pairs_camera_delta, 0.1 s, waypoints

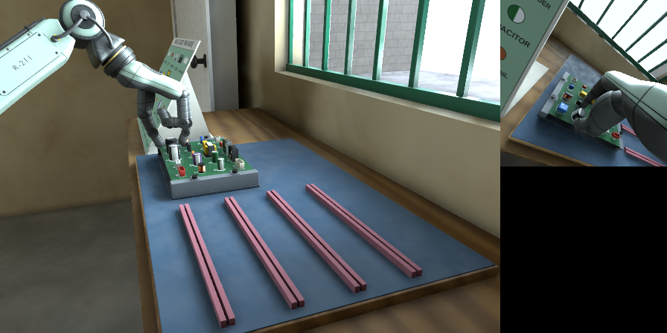R -165 -59 772, 7 93 36, 97 -14 18, 14, tips 19 32 149, 20 79 150, 8 52 89, -13 48 79. Base. Camera 291, -2 -94 -35

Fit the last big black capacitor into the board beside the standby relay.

position x=+0 y=-14 z=-6 grip=+1 thumb thumb_x=+0 thumb_y=+0 thumb_z=+0 index index_x=+0 index_y=-1 index_z=+0 middle middle_x=+0 middle_y=+0 middle_z=-1 ring ring_x=+0 ring_y=+0 ring_z=+0 | base forward=+0 left=+0 turn_left=+0.0
